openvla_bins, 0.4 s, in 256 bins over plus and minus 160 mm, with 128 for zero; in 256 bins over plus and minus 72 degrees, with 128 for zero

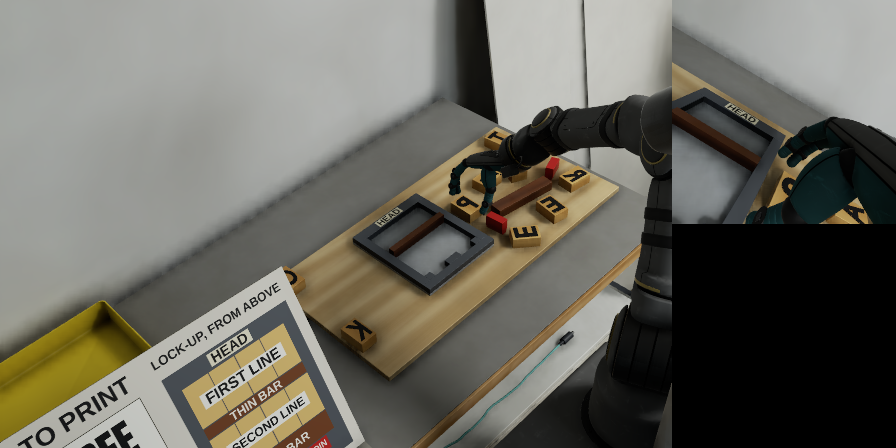R 238 -45 1510, -20 83 52, -64 -51 57, 57, tips 13 5 105, 18 74 105, 3 74 105. Base. Camera 1082, -9 -74 -67

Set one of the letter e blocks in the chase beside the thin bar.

211 121 139 139 149 120 187 128 128 128 128 128 128 128 128 128 128 128 128
